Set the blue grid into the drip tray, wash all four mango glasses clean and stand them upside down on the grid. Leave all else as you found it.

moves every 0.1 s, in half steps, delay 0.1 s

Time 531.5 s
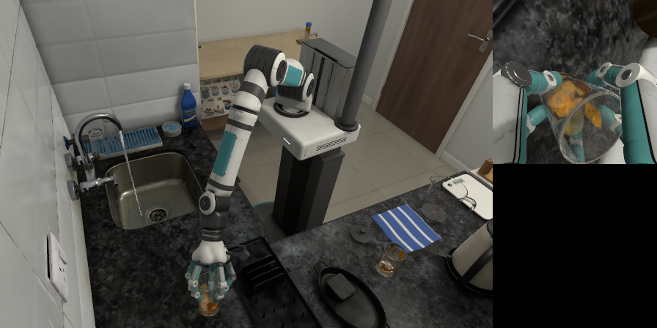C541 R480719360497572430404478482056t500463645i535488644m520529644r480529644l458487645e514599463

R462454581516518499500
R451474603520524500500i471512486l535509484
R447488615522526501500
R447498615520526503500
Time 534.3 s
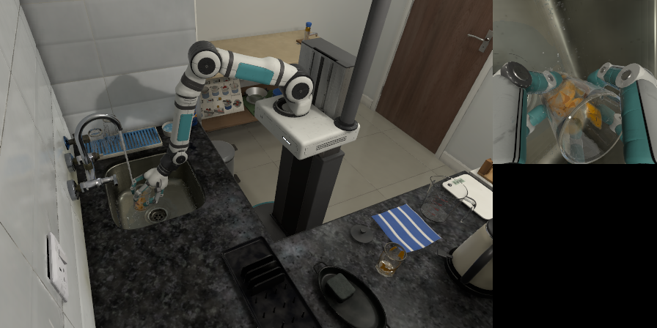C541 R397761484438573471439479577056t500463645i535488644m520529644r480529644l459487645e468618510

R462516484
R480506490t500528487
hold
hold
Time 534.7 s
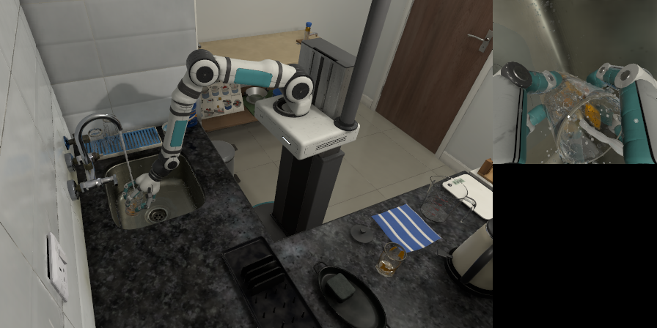C541 R390764481438573471439479577055t500463645i534488644m519529644r479528645l459487646e466624509

Rt500529486i466512481r522470479l539513480
hold
hold
hold
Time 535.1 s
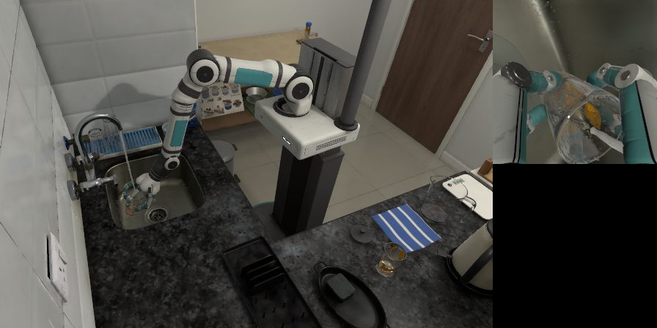C541 R390764481438573471439479577055t500463645i534488644m519529644r479529645l459487646e466624509

hold
hold
hold
hold
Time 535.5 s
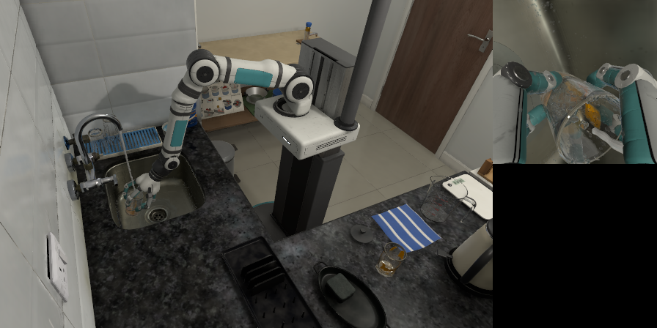C541 R390764481438573471439479577055t500463645i534488644m519529644r479529645l459487646e466624509

hold
hold
hold
hold
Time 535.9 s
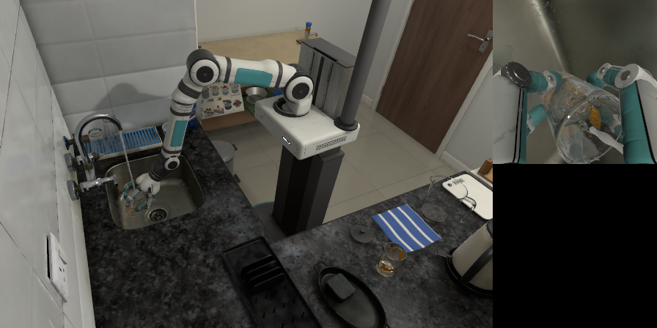C541 R390764481438573471439479577055t500463645i534488644m519529644r479529645l459487646e466624509

hold
hold
hold
hold
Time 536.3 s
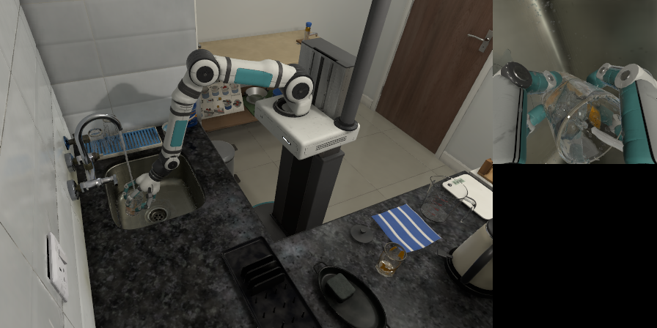C541 R390764481438573471439479577055t500463645i534488644m519529644r479529645l459487646e466624509

hold
hold
hold
hold
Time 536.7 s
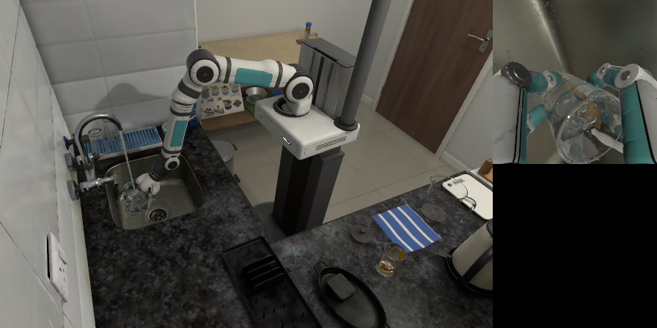C541 R390764481438573471439479577055t500463645i534488644m518529644r479529645l459487646e466624509

hold
hold
hold
hold
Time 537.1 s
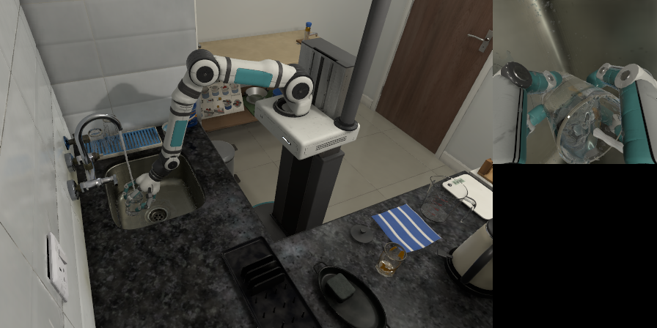C541 R390764481438573471439479577055t500463645i534488644m518529644r479529645l459487646e466624509

hold
hold
hold
hold
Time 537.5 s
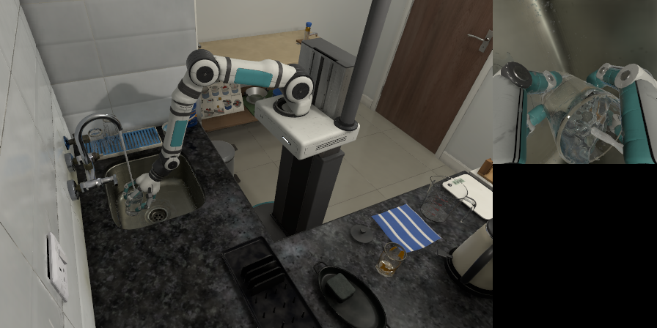C541 R390764481438573471439479577055t500463645i534488644m518529644r479529645l458487646e466624509

hold
hold
hold
hold
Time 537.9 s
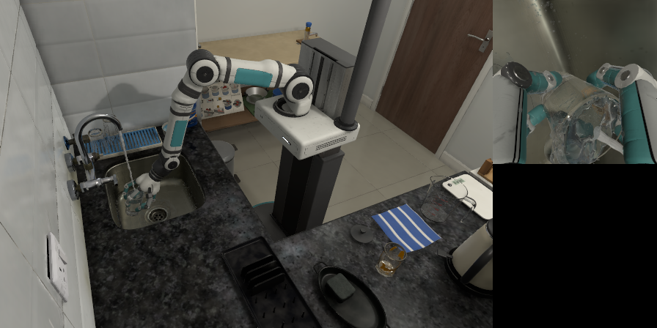C541 R390764481438573471439479577055t500463645i534488644m518529644r479529645l458487646e466624509

hold
hold
hold
hold
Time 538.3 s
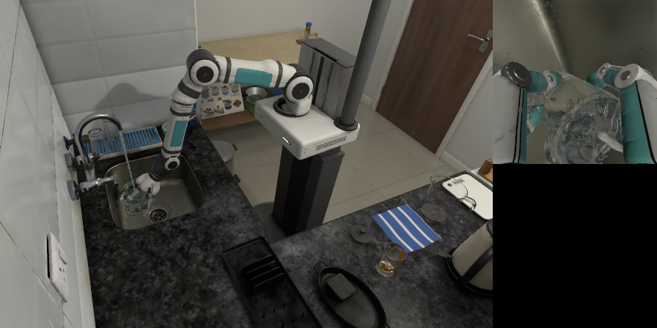C541 R390764481438573471439479577055t500463645i534488644m518529644r479529645l458487646e466624509

hold
hold
hold
hold
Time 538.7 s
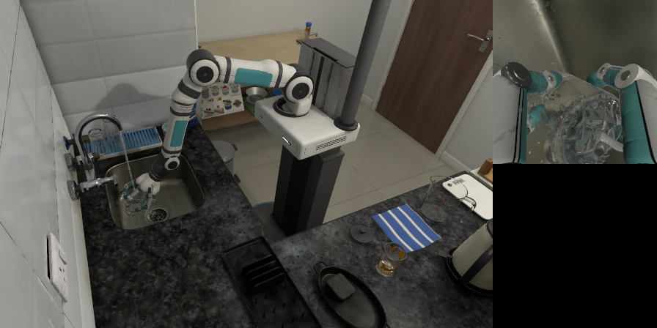C541 R390764481438573471439479577055t500463645i534488644m518529644r479529645l458487646e466624509

hold
hold
hold
hold
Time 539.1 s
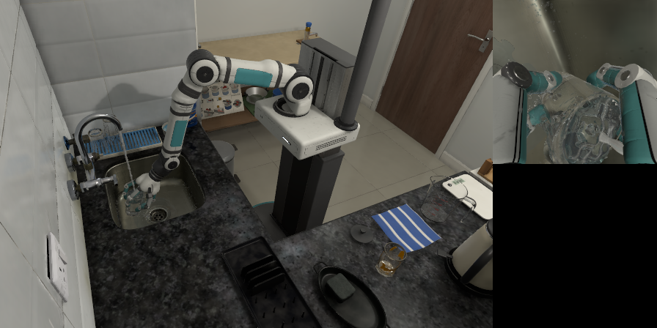C541 R390764481438573471439479577055t500463645i534488644m518529644r479529645l458487646e466624509

hold
hold
hold
hold
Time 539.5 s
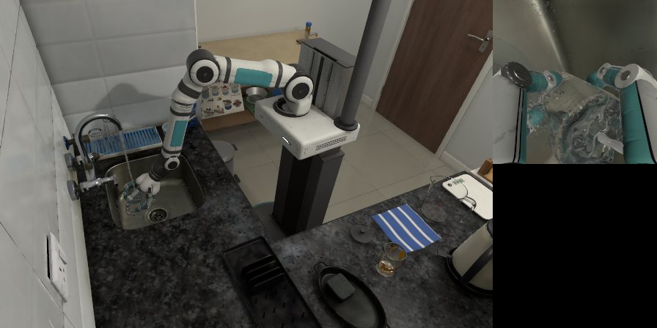C541 R390764481438573471439479577055t500463645i534488644m518529644r479529645l458487646e466624509

hold
hold
hold
hold
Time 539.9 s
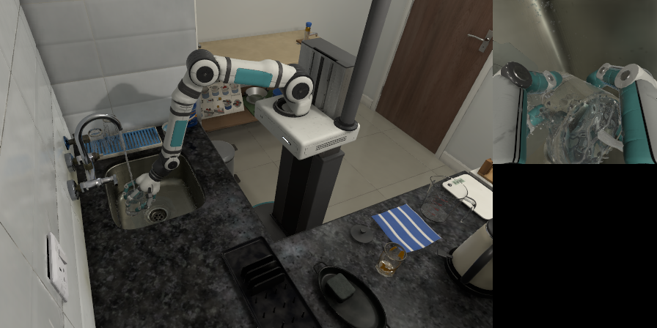C541 R390764481438573471439479577055t500463645i534488644m518529644r479529645l458487646e466624509

hold
hold
hold
hold
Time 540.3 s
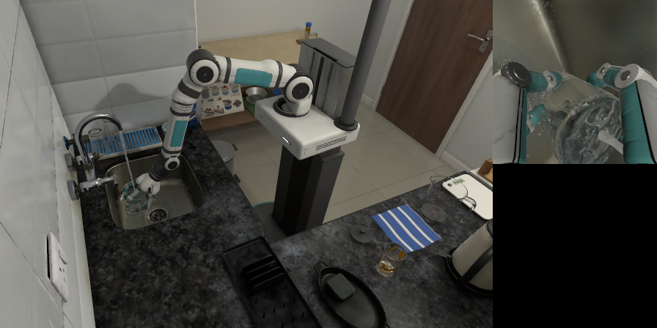C541 R390764481438573471439479577055t500463645i534488644m518529644r479529645l458487646e466624509

hold
hold
hold
hold
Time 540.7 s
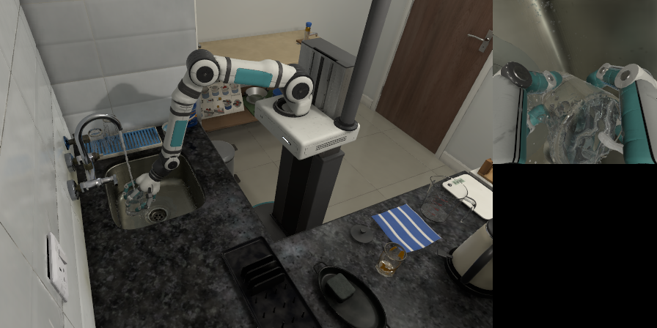C541 R390764481438573471439479577055t500463645i534488644m518529644r479529645l458487646e466624509

hold
hold
hold
hold
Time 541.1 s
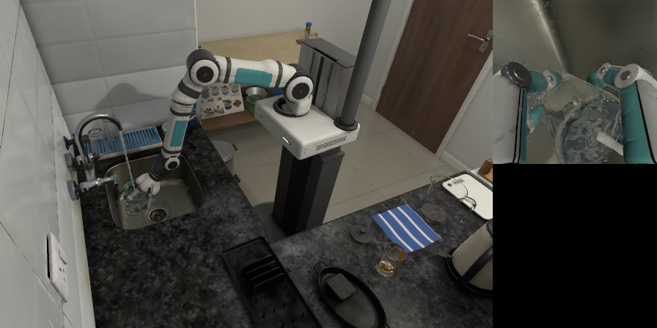C541 R390764481438573471439479577055t500463645i534488644m518529644r479529645l458487646e466624509

R523484512
R549470524
R566458535504496505500
R571452538508488509500
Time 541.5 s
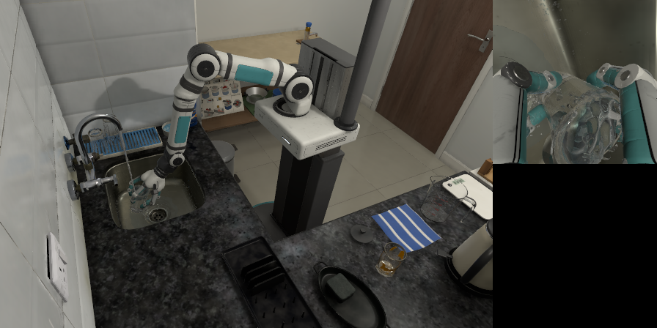C541 R397760484438573471439478576055t500463645i534488644m518529644r479529645l459487646e467620510

R552458534520472517500
R527468528532456527500
R509476522538450533500
R501478518539450534500
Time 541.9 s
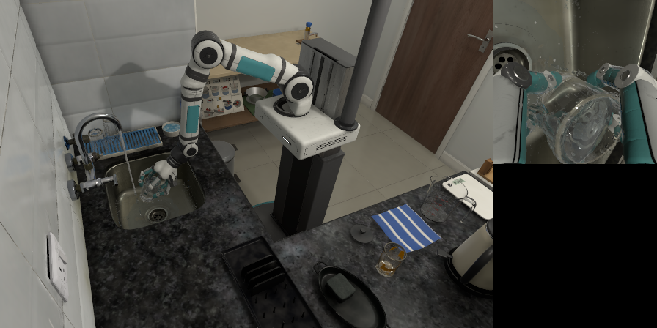C541 R406753491434568468428455554055t500463645i534488644m518529644r479529645l459487646e470611514

R496482515543450537500
R493482512543450539500
R492484511542450541500
R490484510542452541500
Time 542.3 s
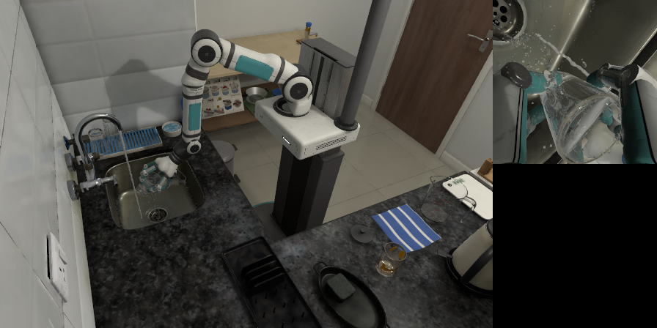C541 R405749493429559462434425507055t500463645i534488644m518529644r479528645l459487646e469611519

R491484508542454544500
R494484508542456544500
R496486509542458544500
R498486509544458545500
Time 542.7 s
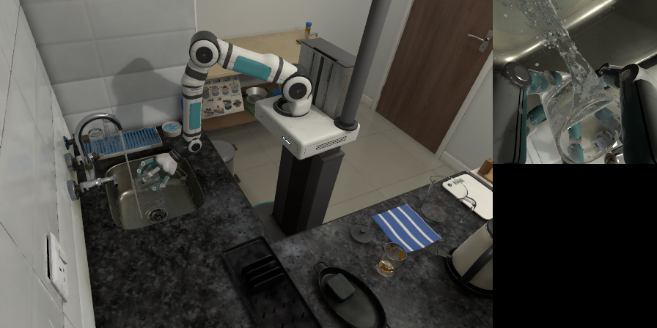C541 R403746495426549454466414462055t500463645i534488644m518529644r479528645l459487646e467614524

R504486511544460548500
R509486512544460548500
R513486510544462548500
R516486509544462548500
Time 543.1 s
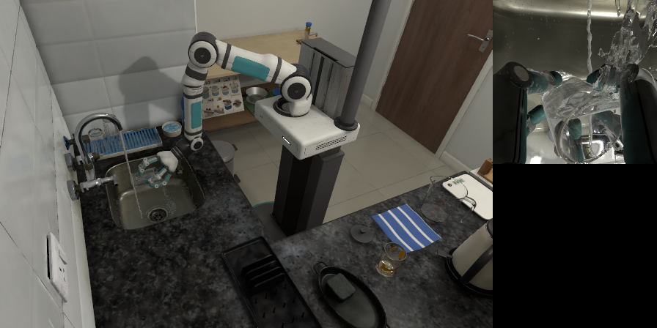C541 R404743497426539446512428432055t500463645i534488644m519529644r479529645l459487646e466617530

R518488509544464548500
R518488506545464551500
R518488503545464551500
R517486500543466552500
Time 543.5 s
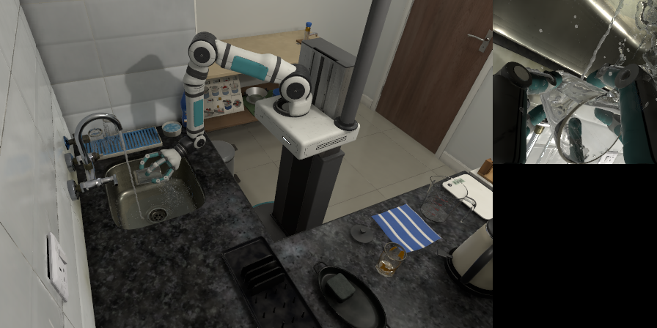C541 R407741498429532437553466423055t500463645i534488644m519529644r479529645l459487646e465619536

R518486499542468554500
R518488499539468551500
R516490499534472545500
R511492498527480538500
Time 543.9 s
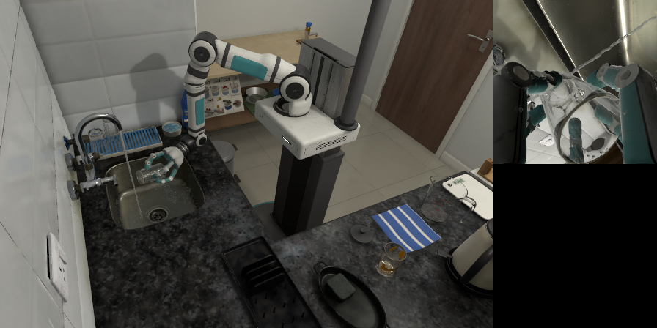C541 R411738497434526429575514436055t500463645i534488644m519529644r479529645l459487646e465621540

R507494498514488521500
hold
hold
hold
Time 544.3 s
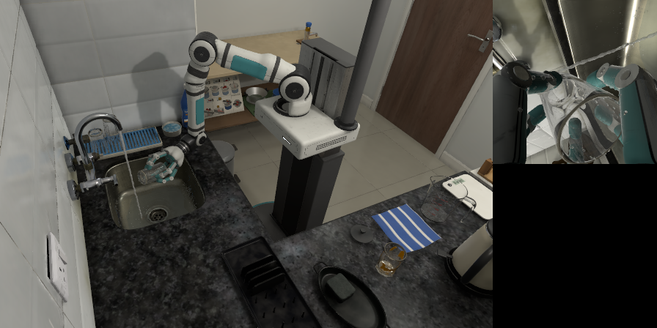C541 R412737497437524427577530443055t500463645i534488644m519529644r479529645l459487646e465621541

hold
hold
R503498500
R504498498
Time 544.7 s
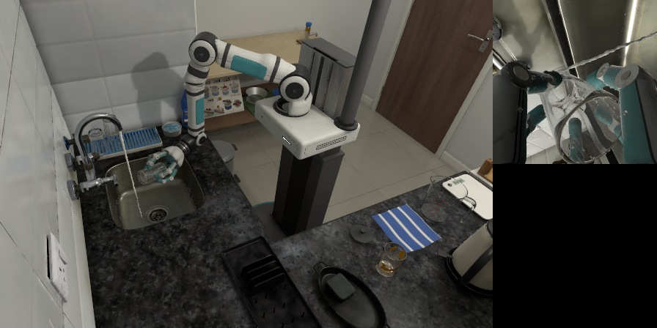C541 R412737497436524427577530443055t500463645i534488644m519529644r479529645l459487646e465621541

hold
hold
R502496501502500501500
hold
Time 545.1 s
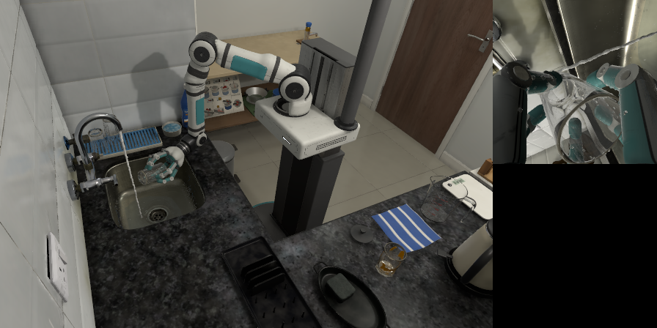C541 R412737497436524427577530443055t500463645i534488644m519529644r479529645l459487646e465621541

hold
hold
hold
hold
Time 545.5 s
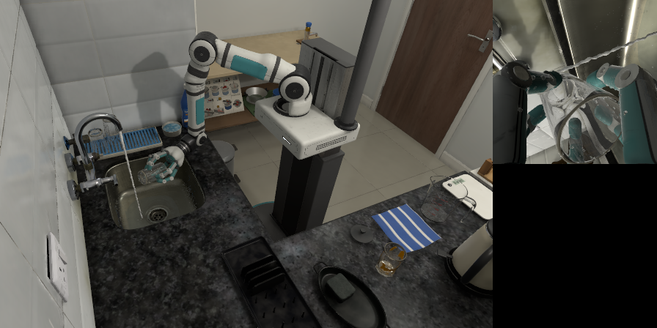C541 R412737497436525427577530443055t500463645i534488644m519529644r479529645l459487646e465621541

R524482518504498495500
R550466537508496489500
R573452557513496482500
R587448567517494480500
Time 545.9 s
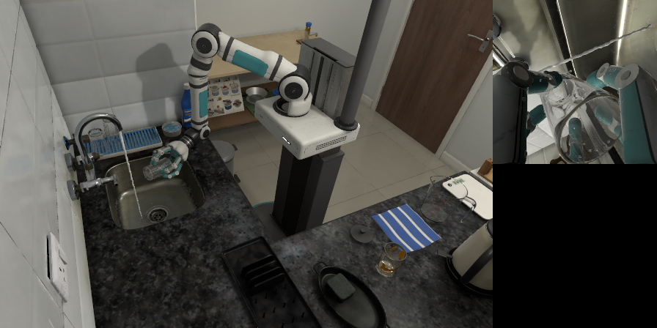C541 R419733502439532427579528446055t500463645i534488644m519529644r479529645l459487646e468615545

R597452575519492484500
R601464575521490486500
R598482573520490487500
R588500566517492490500
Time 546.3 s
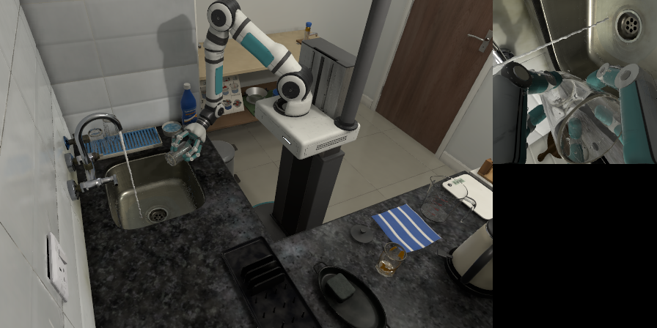C541 R440725518448549430585526454055t500463645i534488644m519529644r479529645l459487646e482595556

R564522545514494495500
R535538524508496496500t500527488i468511484m482471483r520471482l537512483
R514540508t500524490i472510487m484474486r518474485l533510486
R503530502t500522492i474509489m485476488r517477487l530509488
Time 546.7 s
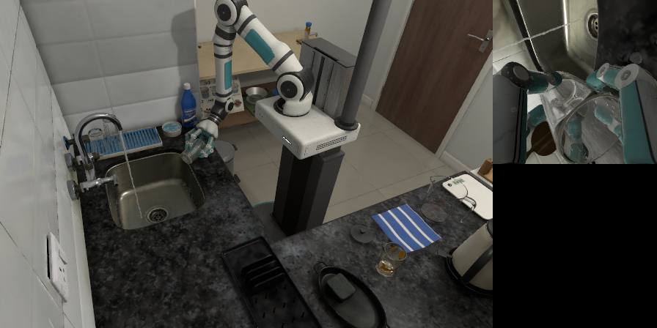C541 R451731527453556432588525460056t500463645i534488644m519529644r479529645l459487646e488593565

R503514500t500520492i476508490m487478489r515479488l528509489
R503504500t500519493i478508491m487480491r514480490l526508491
Rt500518494i480508492m488481492r513482491l524507492
Rt500517494i481508493m489483493r512483492l523507493
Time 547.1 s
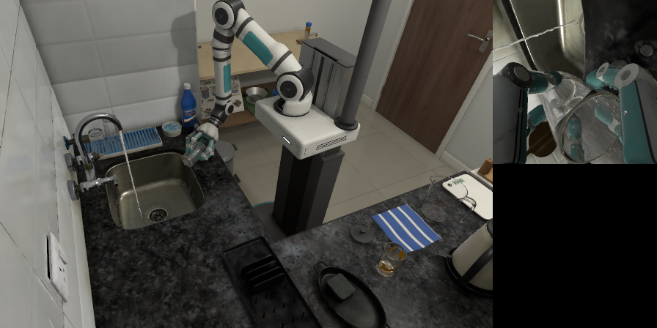C541 R452734527453557433588526460056t500462646i534488645m519529645r479529645l458487646e486597567

Rt500516494i483508493m490484493r511484492l522506493
Rt500515495i484507494m491485494r510485493l520505494
Rt500513495i486507494m491486494r509486494l518505494
Ri487506495m492487495r509487495l517505495
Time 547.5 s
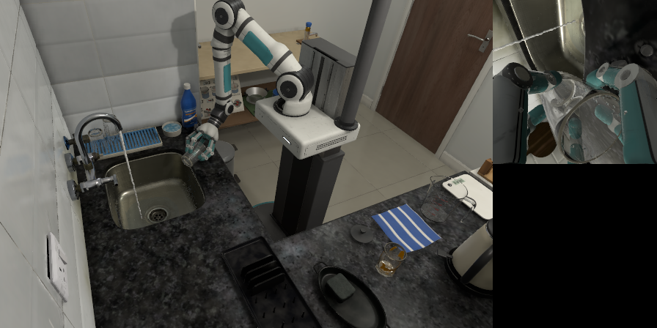C541 R452734527453557433588526460057t500462646i534488645m519530645r479529645l458487646e486597567

R502498501t500507498i493503498m496493498r505493498l509502498
R502496501t500501500i499500500m500499500r501500500l501500500
R503494502t500499500i500499500m500500499r500500499l499500500
R502492501i500499500m500500499
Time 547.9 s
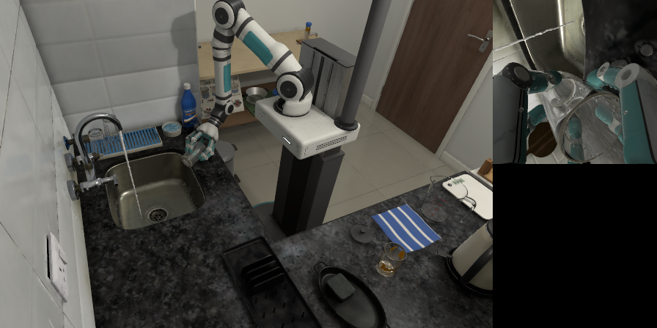C541 R452734527453557433588525460059t500461647i536487645m520531646r479530646l458487647e486596567

Rt500499500i501500500r499500500
R503494500m501501500r499501500l498499500
R503494500t500495500i505499500m504504501r496504500l495498500
R503492500t500491499i511498500m508509501r494508500l492497500
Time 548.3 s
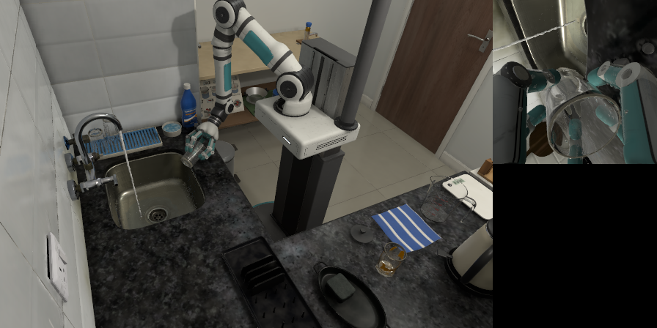C541 R452733527453557433588525460061t500460647i537487646m521531645r478531646l457487646e487596567

Rt500488500i516496500m510511501r492510501l490496500
R501494498t500488500i518495500m509511501r492511501l489496500
R501494498t500488500i515495500m508510500r492511500l488496500
R502494501t500490500i516495500m508510500r493510500l489496500
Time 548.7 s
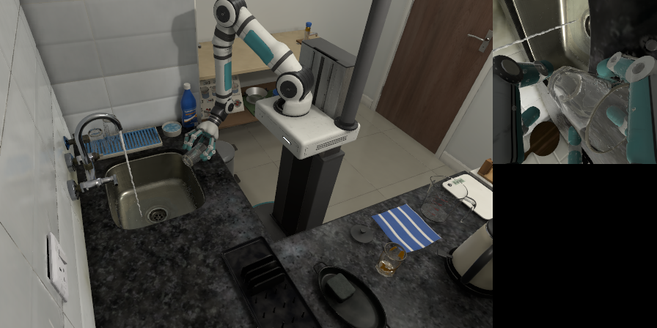C541 R452731527453557432588525460089t500447647i551483646m531543646r470542647l446483647e487595566

R502494501i515496500m505507500l494498500
R502494501i514497500m504505500l498499500
R501496498i512498500m503504500l501500500
R500496500m501501500l502501500
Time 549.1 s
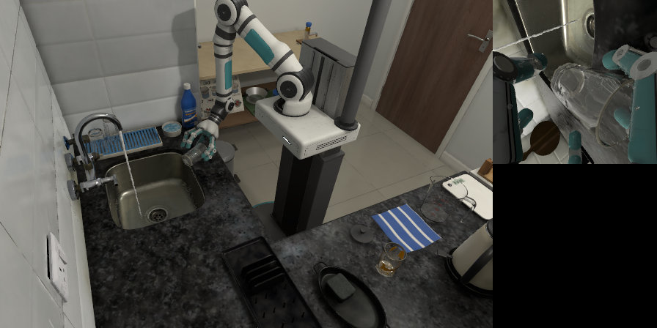C541 R452730527453557433588526460107t500439647i560480646m536551646r464550647l438480647e488593566

R509494514l503501500
R529490539m500499500
R536480559504500501500t500502500i498502500m498497500r501499500l503501500
R527472568511496498500i496502500
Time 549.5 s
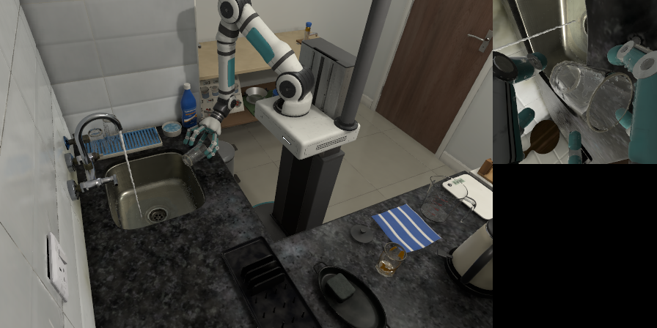C541 R455728533453557433588526460108t500438647i567479646m537551646r464550647l441481647e491592569

R493462560525496496500
R443452543544500495500i495501500
R410448523555506496500i495501500
R401456499561514498500
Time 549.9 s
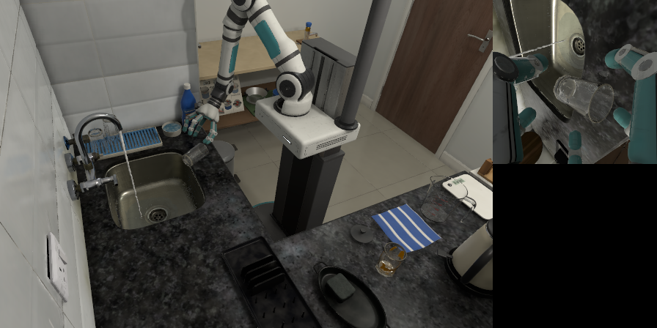C541 R449720545455573448589532467104t500440647i561481646m535549646r465549647l442481647e502579564

R409466482562520497500
R449478462558518489500
R487488448554516481500
R497486450556516479500
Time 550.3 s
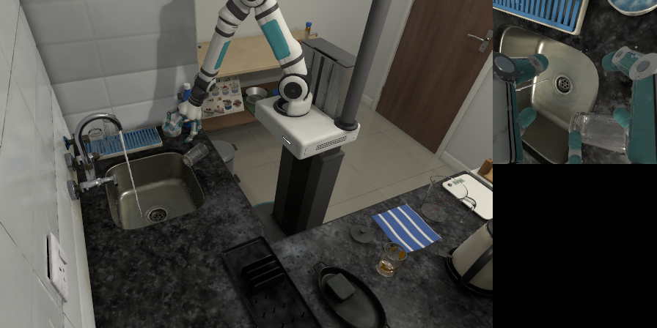C541 R434715541456589491588540473104t500440647i558481646m535549646r465549647l442481647e507569540

R491476458557516480500
R496478465548512476500
R513494470533508470500
R523506472524508465500
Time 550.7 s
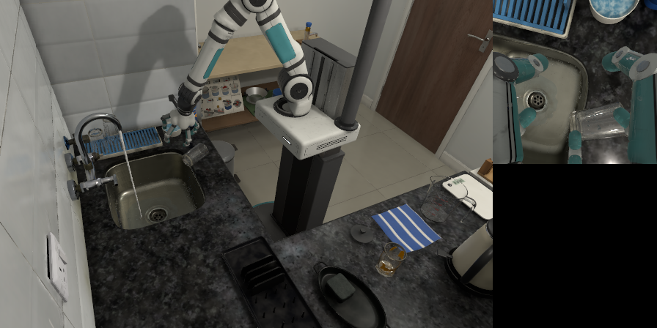C541 R434711533473592529592534479104t500440647i558481646m535549646r465549647l442481647e507568524

R526514469521510458500
R532526457522512444500
R537536447521516436500
R532534454517516443500
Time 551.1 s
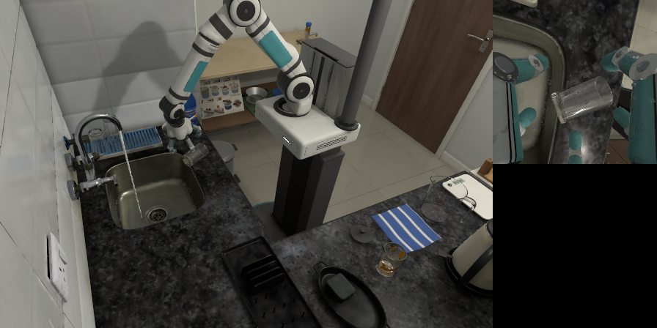C541 R441715524509589545597503474104t500440647i558481646m535549646r465549647l442481647e497576515

R522526471515514459500
R511512488508508479500
R506504499503504492500
hold
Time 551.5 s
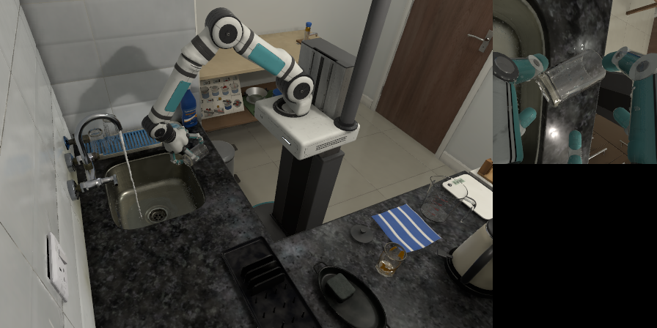C541 R446720518535579551592481466104t500440647i558481646m535549646r465549647l442481647e484590507

R500498503
hold
hold
R503524512504504498500
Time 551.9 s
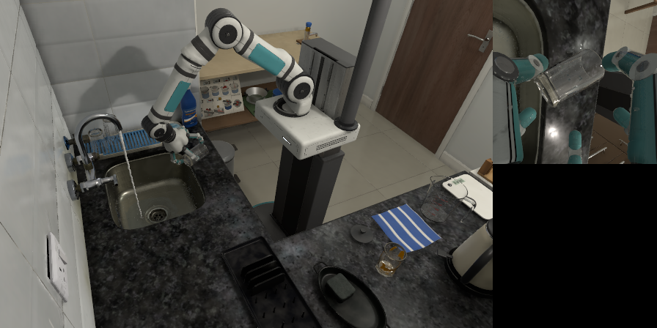C541 R446720519536578551592481465104t500440647i558481646m535549646r465549647l442481647e484591507

R506548525508506496500
R509556524508504493500
R510550517506502495500t500502500i498501500m499498500r501498500l502500500
R510542513505500496500t500505500i495502500m497496500r503496500l505502500
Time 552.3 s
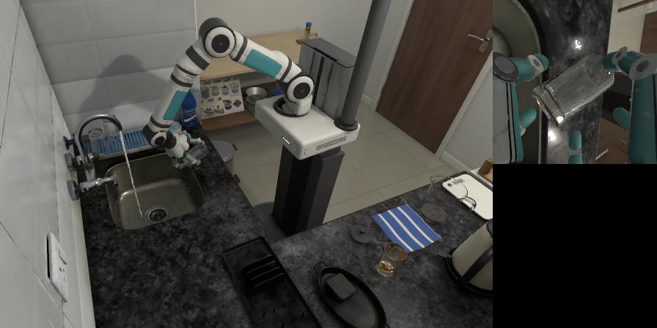C541 R447729523540574553590479461104t500440647i558481646m535549646r465549647l442481647e479598507

R509532512505500496500t500508500i492503500m495493500r505493500l508503500
R507518508t500510500i490503500m494491500r506491500l510503500
Rt500511500i489503500m493490500r507490500l511503500
Rt500512500i489503500m493490500r507490500l512504500
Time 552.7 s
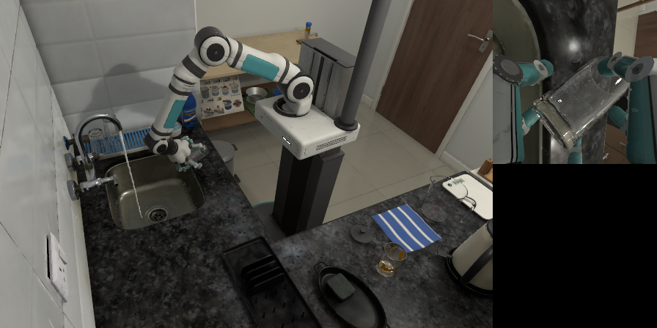C541 R449735524542572555589478460086t500449647i549484647m530541646r470542647l451484647e475605506

Rt500512500i489504500m500501500r507490500l499500500
Rt500512500i501500500m501502500r507490500l499500500
Rt500502500i498501499m499498499r503496500l503501499
Rt500504498i488504497m492488497r505493497l515504497
